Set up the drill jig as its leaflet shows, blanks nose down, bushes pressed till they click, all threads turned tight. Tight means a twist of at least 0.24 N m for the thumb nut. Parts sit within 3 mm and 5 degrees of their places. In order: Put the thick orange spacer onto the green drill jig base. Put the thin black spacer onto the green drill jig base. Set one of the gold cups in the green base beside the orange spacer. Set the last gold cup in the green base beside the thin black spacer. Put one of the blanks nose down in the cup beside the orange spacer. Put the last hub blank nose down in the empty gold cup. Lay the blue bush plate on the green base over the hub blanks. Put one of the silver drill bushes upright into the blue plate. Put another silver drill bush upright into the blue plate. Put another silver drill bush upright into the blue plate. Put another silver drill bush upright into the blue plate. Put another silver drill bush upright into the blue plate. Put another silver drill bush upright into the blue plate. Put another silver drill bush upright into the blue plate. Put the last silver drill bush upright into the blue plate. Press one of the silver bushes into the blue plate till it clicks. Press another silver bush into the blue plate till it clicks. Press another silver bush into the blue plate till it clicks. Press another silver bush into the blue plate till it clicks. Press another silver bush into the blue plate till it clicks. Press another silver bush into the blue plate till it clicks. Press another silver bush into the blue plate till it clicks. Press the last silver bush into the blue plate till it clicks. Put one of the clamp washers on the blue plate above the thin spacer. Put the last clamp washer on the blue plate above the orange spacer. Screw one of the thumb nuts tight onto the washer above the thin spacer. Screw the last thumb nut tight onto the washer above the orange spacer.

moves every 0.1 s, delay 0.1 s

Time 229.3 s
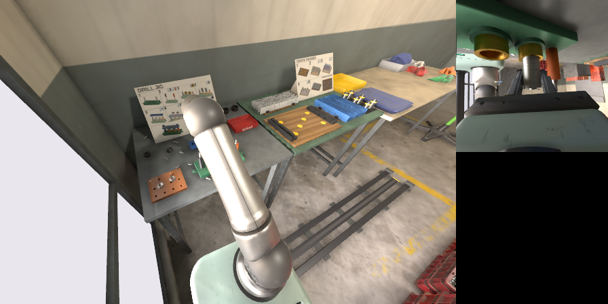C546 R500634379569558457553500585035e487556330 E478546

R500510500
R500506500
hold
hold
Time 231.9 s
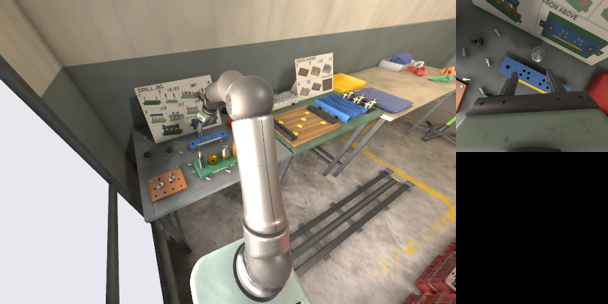C546 R464629422456586526552500585060e517543328 E478546

R480516525510501517500
R490517515505501508500
R494511507
R498504502501500501500
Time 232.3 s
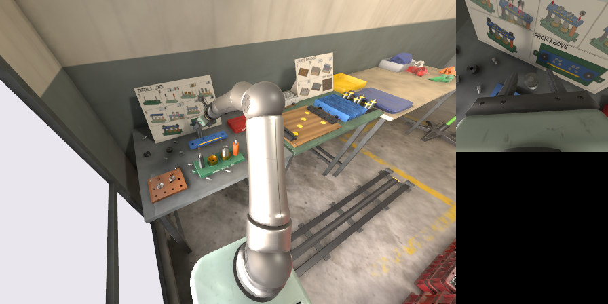C546 R457635431441572537553500585060e523550336 E478546

hold
hold
hold
hold
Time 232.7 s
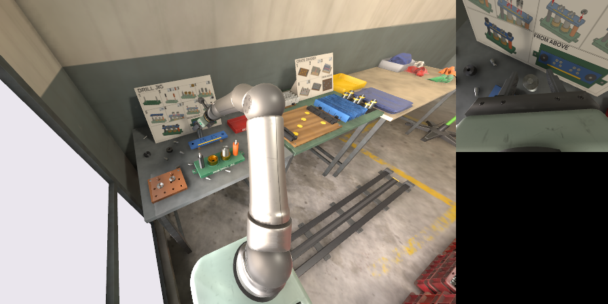C546 R456635431440571537553500585060e523550337 E478546

hold
R500509497
R500518495
R500523497
R500523499
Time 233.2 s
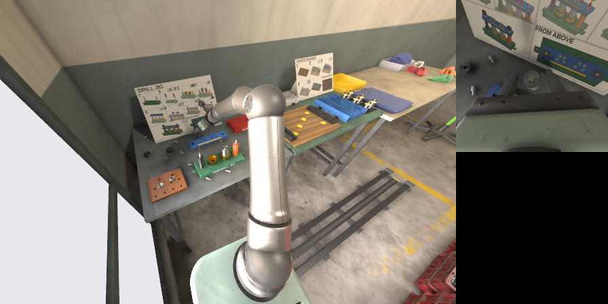C546 R456642430440571537553500585060e525552339 E478546

R500522500
R500517500
R500509500
R500503500
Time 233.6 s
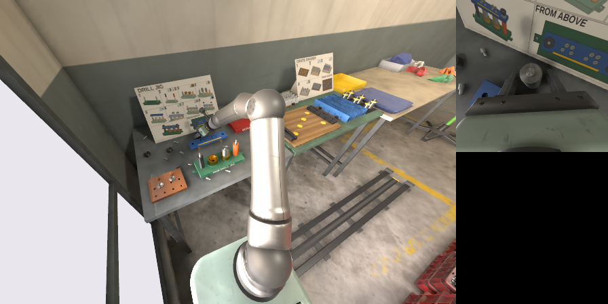C546 R456649430440571537553500585060e526556342 E478546

hold
R500500500500500500462
hold
hold
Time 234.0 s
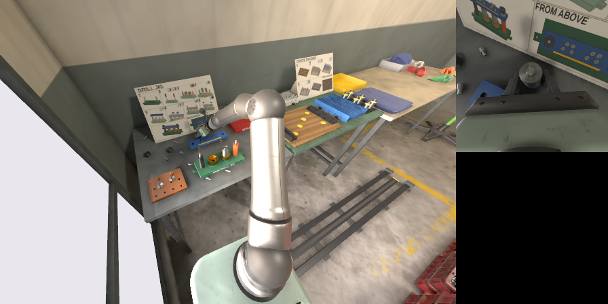C546 R456649430440571537553500585035e527556342 E478546

hold
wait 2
R501487500
R505474499498500498500
R518469496495500492500
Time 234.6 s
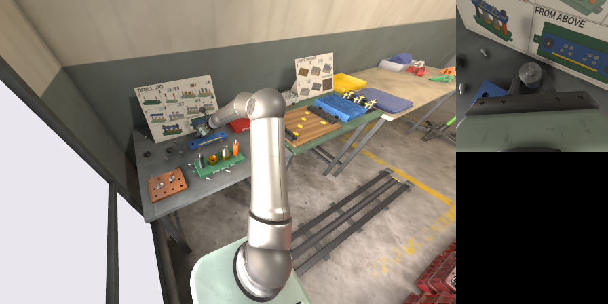C546 R457644430441572536553500585035e525553339 E478546

R532474494491500485500
R541484493486500478500
R544494492483500472500
R545501492482500470500
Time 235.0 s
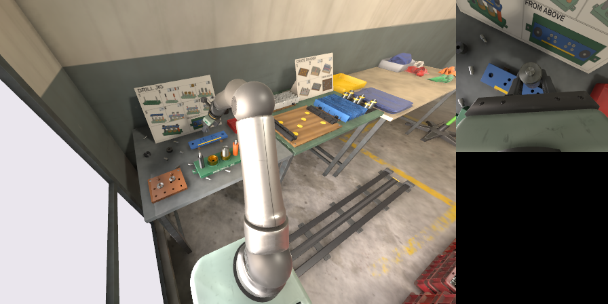C546 R473638426467592520553501585035e512548333 E478546

R546503492481500470500
R546504492481500470500
R545505492482500469500
R545504491482500469500
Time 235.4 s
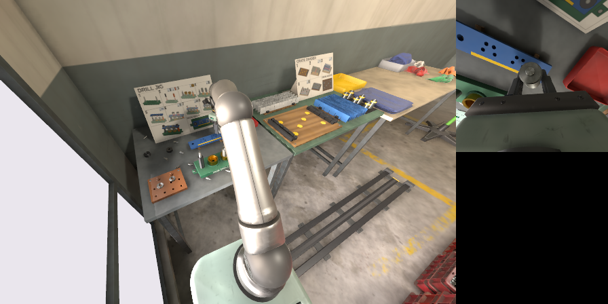C546 R493639423511599493553500585035e502559341 E478546

R545504491481500470500
R546505491482500471500
R546506492483500472500
R541510492487500479500
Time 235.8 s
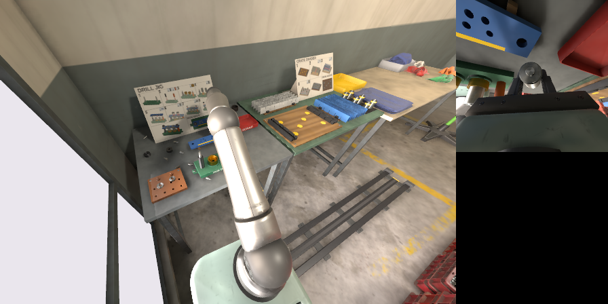C546 R513642419551580468553500585035e497576350 E478546

R534516493492500487500
R521517496496500494500
R508516499498500498500
R501510500
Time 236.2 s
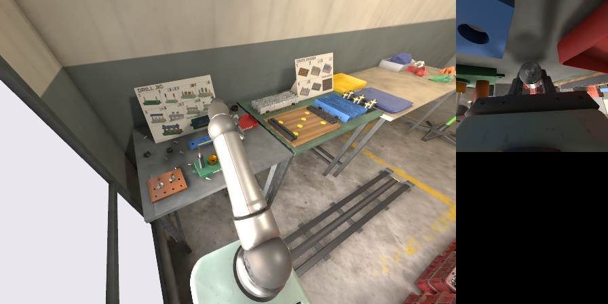C546 R522649417560571462553500585035e497582353 E478546

R500505500
hold
hold
R500500499500500500515
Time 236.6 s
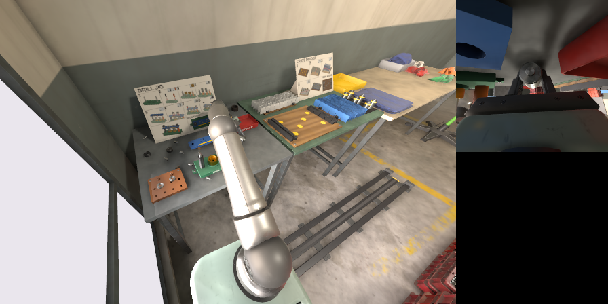C546 R522651417560571462553500585035e497583353 E478546

hold
hold
hold
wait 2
R500499501504500507500
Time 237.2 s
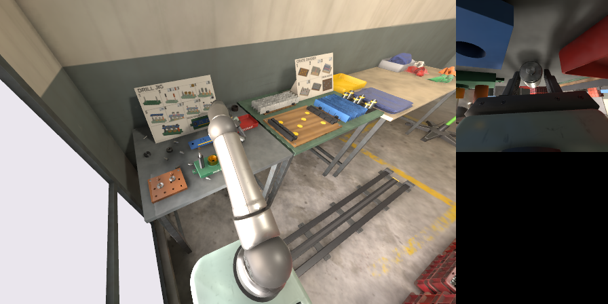C546 R522651417560571462553500585050e497583353 E478546

R500499501509500514500
R499498501514500521500
R497499501517500527500
R498498501518500530500e532451474
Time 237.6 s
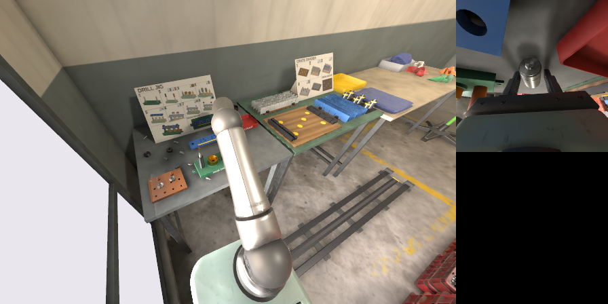C546 R522650418540588475553500585050e505565346 E478546

R497499502519500531500
R496498502519500531500
R497497502519500530500
R497499502519500531500
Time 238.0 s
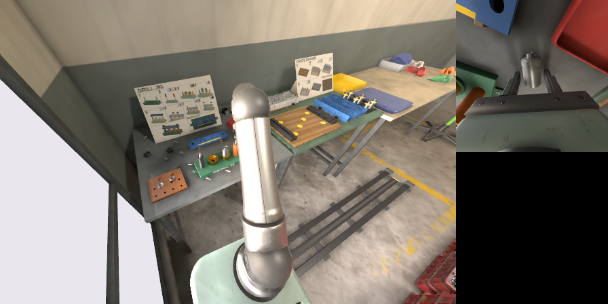C546 R521650418496600502553500585050e522549335 E478546

R497499502519500531500
R498499502518500529500
R497499502517500527500
R499500502513500522500
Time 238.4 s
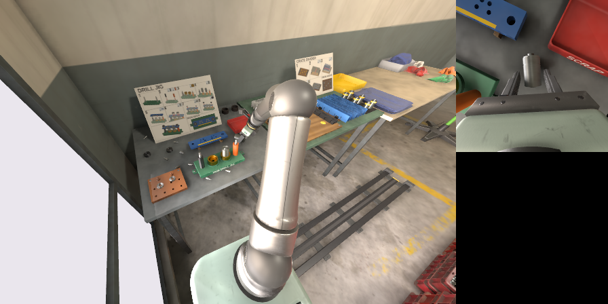C546 R519649419455585528553500585050e547546329 E478546

R499500502509500515500
R499501501505500508500
hold
R499500500
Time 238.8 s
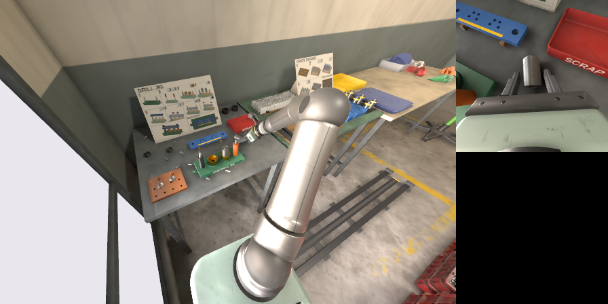C546 R519649420440571537553500585050e556549329 E478546

hold
R500500500
hold
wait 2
R498501501
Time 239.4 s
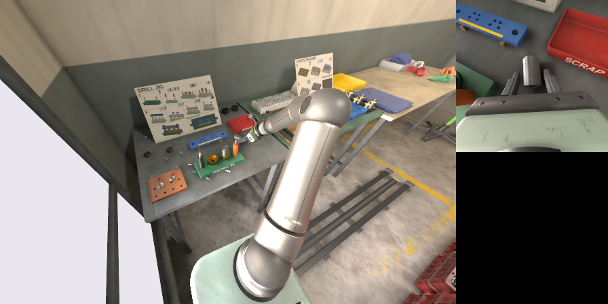C546 R519649420440571537553500585050e556549329 E478546

R497502502
R498503502
hold
R500501500
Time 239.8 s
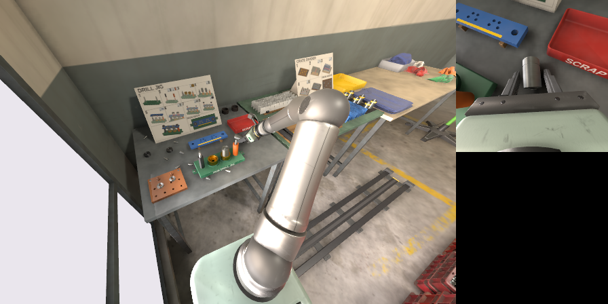C546 R518650420440571537553500585050e556550330 E478546

R500501500500500500472
hold
hold
hold
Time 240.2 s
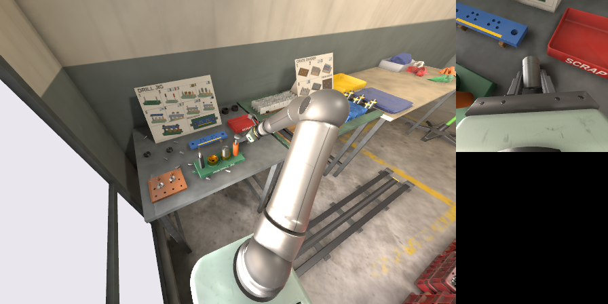C546 R518650420440571537553500585035e556550330 E478546

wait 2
R498488497
R496475494498500499500
R489467485493501494500
R482468475488502489500
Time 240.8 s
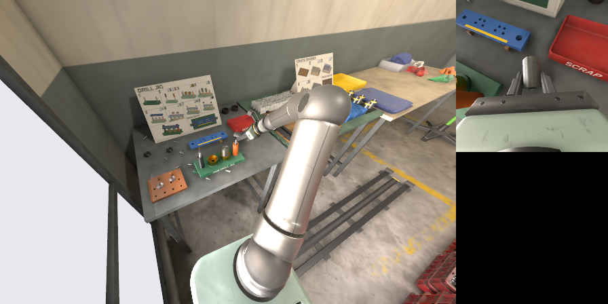C546 R516642417443575534554503584035e549544324 E478546

R478472471483502485500
R479477471479503482500
R479479471477504479500
R478478469477505477500
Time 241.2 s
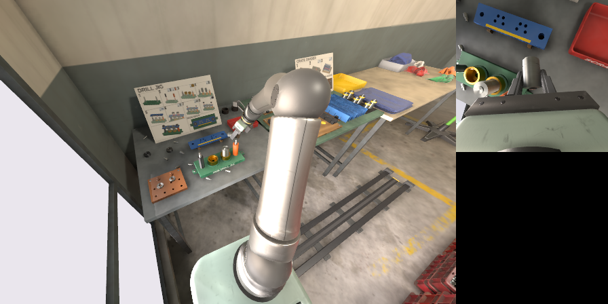C546 R507632404467594510559512580035e530535317 E478546

R478477468477505475500
R478477467476505474500
R478478467477506473500
R477480467478506473500
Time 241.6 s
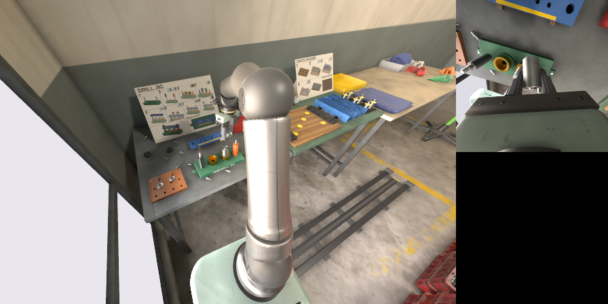C546 R497623389505597477571513570035e515537319 E478546

R475484466478505473500
R475491465479504473500
R478508469483503477500
R483522476487502483500
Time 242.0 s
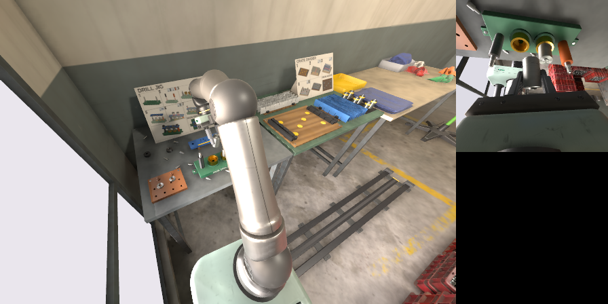C546 R487620375537578450578503563035e501545326 E478546

R490526486492502490500
R496522494497501496500
R500512499
R500504500
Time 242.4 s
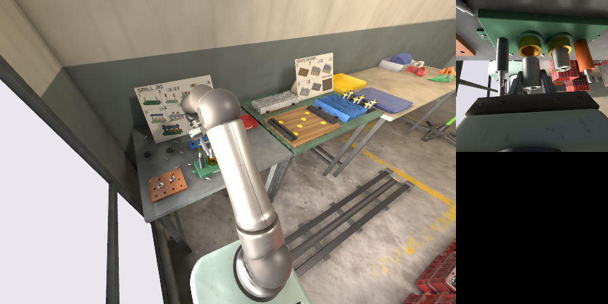C546 R484630371543571444579500561035e496551330 E478546

hold
hold
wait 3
R500504500
R500510500
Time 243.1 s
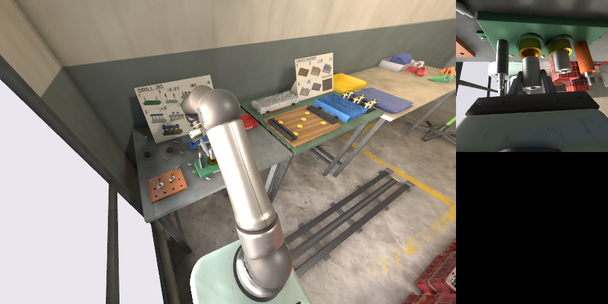C546 R484630371543571444579500561035e496551330 E478546

R500512500
R500510500
R500510500
R500510500
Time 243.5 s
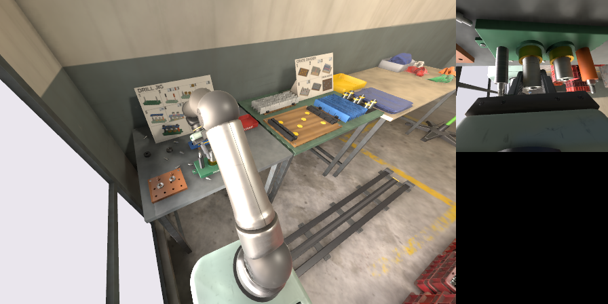C546 R485635371543571444579500561035e495553332 E478546

R500505500
hold
hold
R500500500500500500513
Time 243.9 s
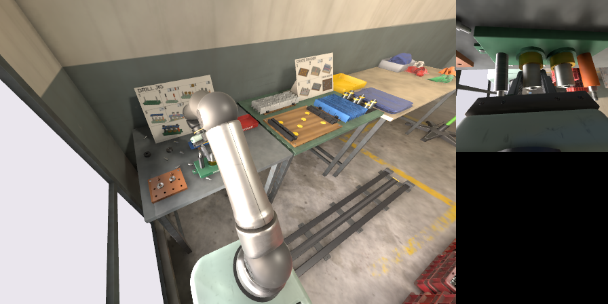C546 R485638371543571444579500561035e495553332 E478546

hold
hold
hold
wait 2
R500487500
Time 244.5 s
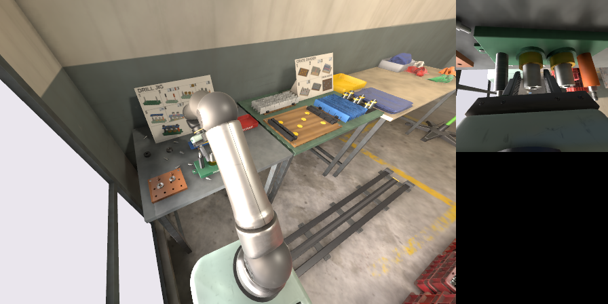C546 R485638371543571444579500561048e495553332 E478546

R499474501
R498468507500498502500
R496472515500495505500
R494487523500488513500
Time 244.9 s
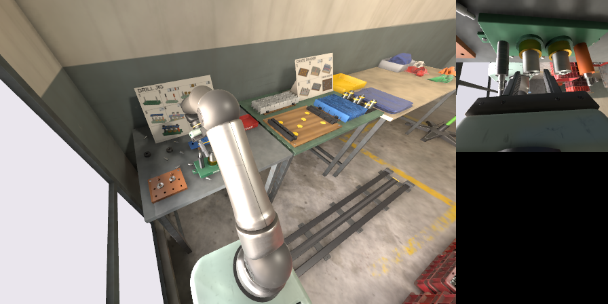C546 R484627373543572445578502563048e496551330 E478546

R492504529501481521530
R492512530502477523500
R493512528503476523500
R493513527504474522500
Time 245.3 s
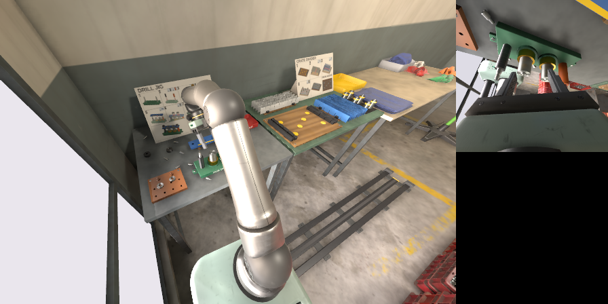C546 R480628385533584458553521583078e501552333 E478546

R493513527506473521500
R492512527507472520500
R492512527508472518500
R492512527509472516500
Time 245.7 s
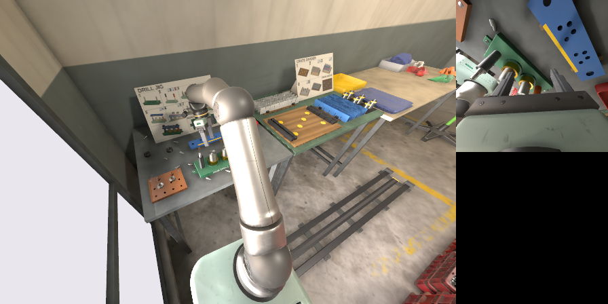C546 R477633397519595476507523597078e507551335 E478546

R493512527510471515500
R493512527510473513500
R493513527509477510500
R493513523506485506500
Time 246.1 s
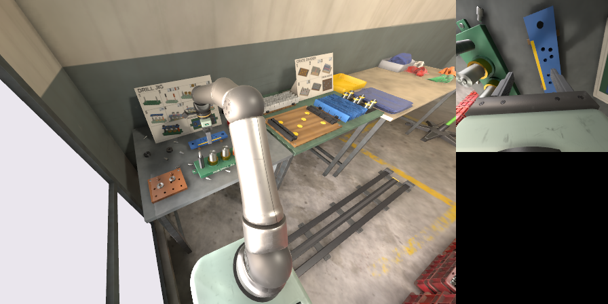C546 R474639409504600495463506593078e512552337 E478546

R495512518504493503500
R497507510
hold
R500500500500500500500
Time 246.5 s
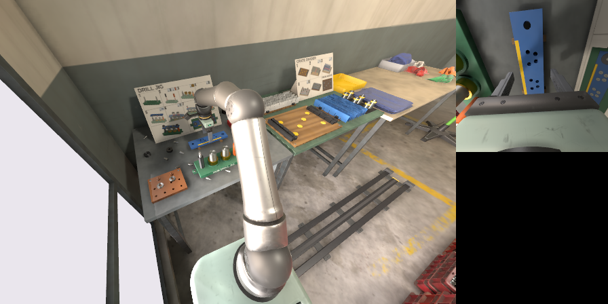C546 R472643416500600500454500589078e512555340 E478546

hold
hold
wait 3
R500509500
R501518500
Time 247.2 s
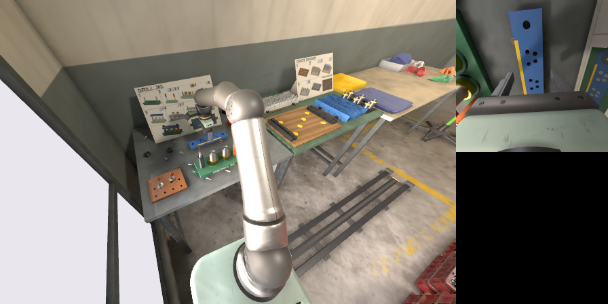C546 R472644416500600500454500589078e512555340 E478546

R501521500
R501518500
R500510500
R500503499
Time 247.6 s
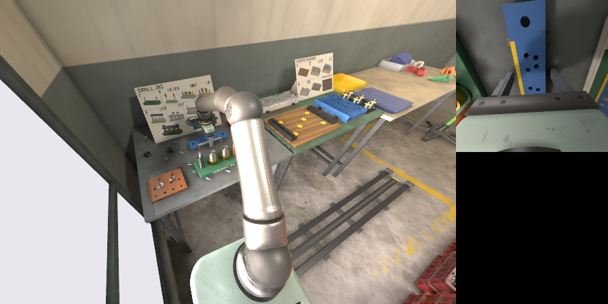C546 R472652415500600500454500589078e512558342 E478546

hold
R500500500500500500462
hold
hold
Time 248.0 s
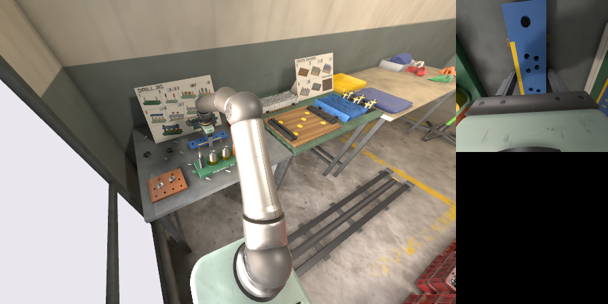C546 R472652415500600500454500589054e512558342 E478546

hold
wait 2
R501487498
R503473493
R509461481
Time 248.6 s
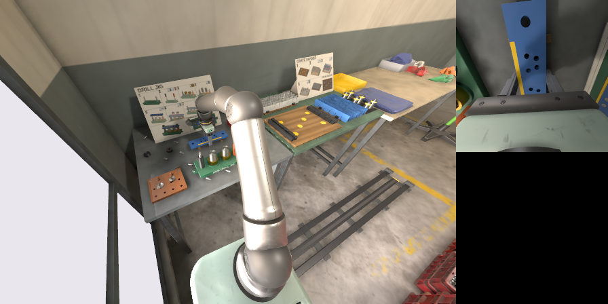C546 R473647414500600499454501589054e513555340 E478546

R515458470
R517461463
R517466460
R518469460500499500500
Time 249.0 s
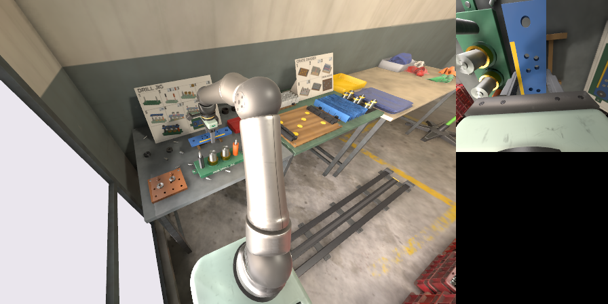C546 R481631396500600500454500589054e519540324 E478546

R519468460
R519469459
R518474461
R513489471
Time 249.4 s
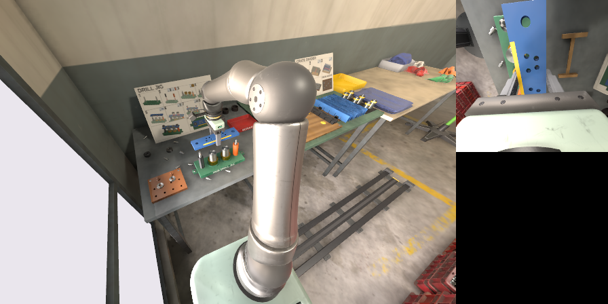C546 R488621381500600500453500588054e523529304 E478546

R507502483
R503504493
hold
R500497499
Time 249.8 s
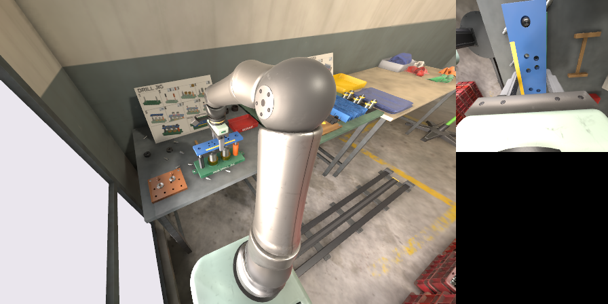C546 R490622377500600500453500588054e523528300 E478546

R500497500
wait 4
R500501499
R499506499500501500500
R499508499
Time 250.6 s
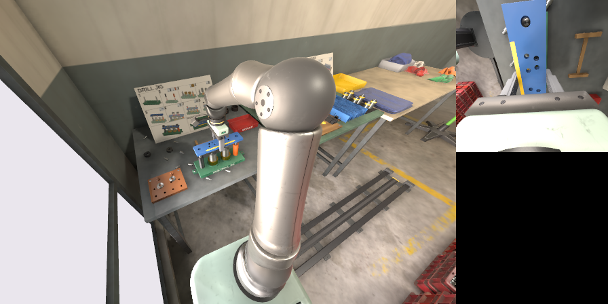C546 R490624376500600500454500589054e523528301 E478546

R500507500
R500506500
R500505500
R500504499
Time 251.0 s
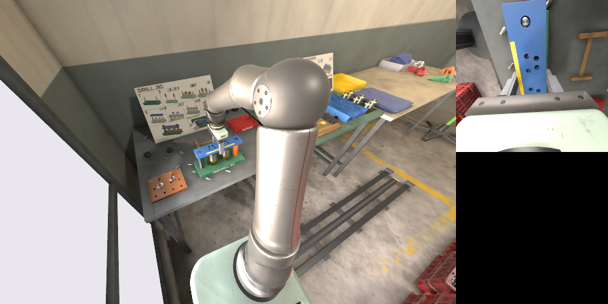C546 R490629377500600500454500589054e523529303 E478546

R500502499
R500500500
hold
hold
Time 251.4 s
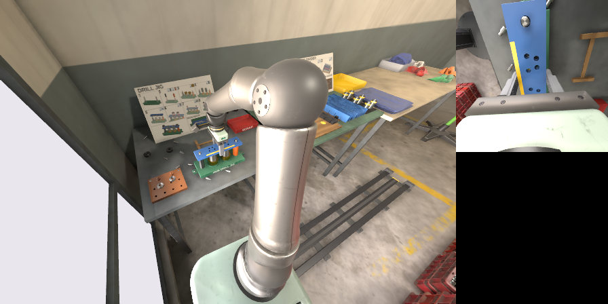C546 R490630376500600500454500589054e523529304 E478546

hold
R500500500
R500504500
R500503500
hold
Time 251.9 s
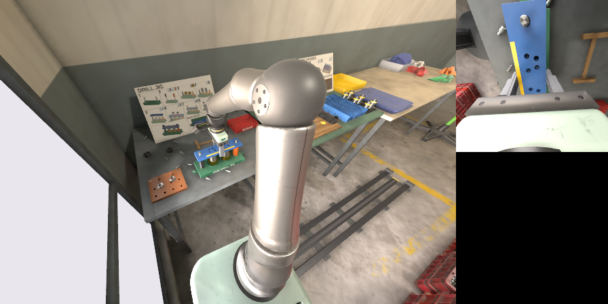C546 R490632377500600500454500589054e523529305 E478546

hold
R500501499500500500514
hold
hold
R501501500
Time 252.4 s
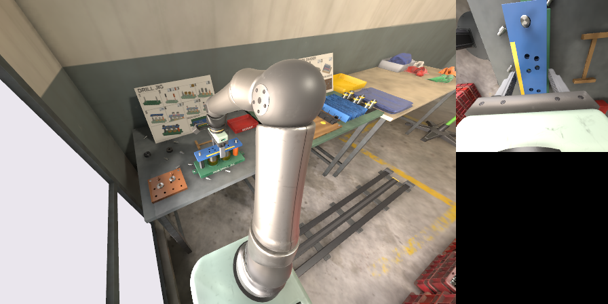C546 R490632377500600500454500589068e523529305 E478546

hold
hold
hold
R500485500
R501470499500501501500
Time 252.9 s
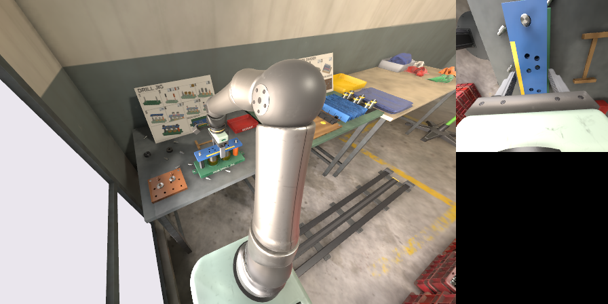C546 R490632376500600500454501589068e523529304 E478546

R505466494501506505500
R509473489502511508478
R513487484501514510500
R514501483501515511466
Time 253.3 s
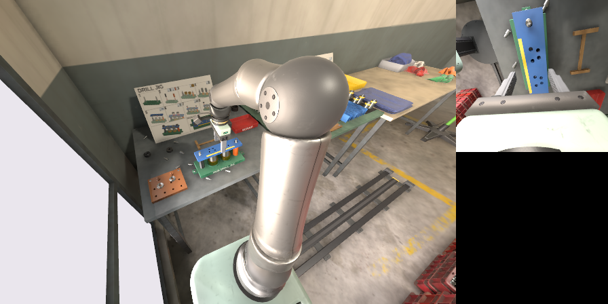C546 R493619373492600502464495593046e525525291 E478546

R514510485500515511500
R513514485500515511500
R511518488499515512500
R509519489498514512500
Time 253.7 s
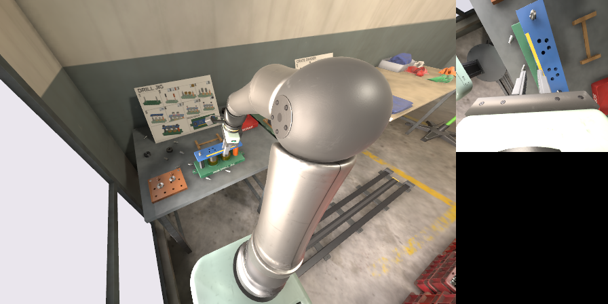C546 R499624366476597506488491599022e526524284 E478546

R507521492498514512500
R505523493497514512500
R504525495497514512500
R503527497497513511500
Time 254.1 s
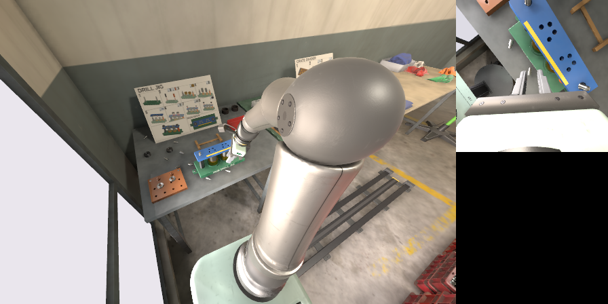C546 R502633363460591510512495599022e528524287 E478546

R502526498497509508500
R501523499498506505500
R501514499
hold
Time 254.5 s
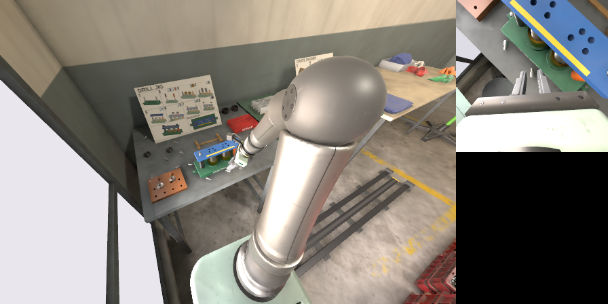C546 R503644362451587512525500597022e531526294 E478546

hold
hold
hold
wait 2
R499507500500499500500
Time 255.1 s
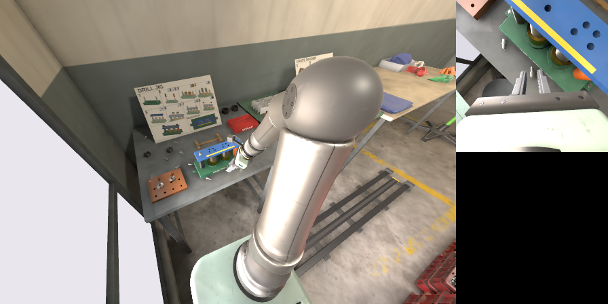C546 R503644362452587512524500597022e531526294 E478546

R499514500500498500500
R499515500500498500500
R500512500500498500500
R500508500
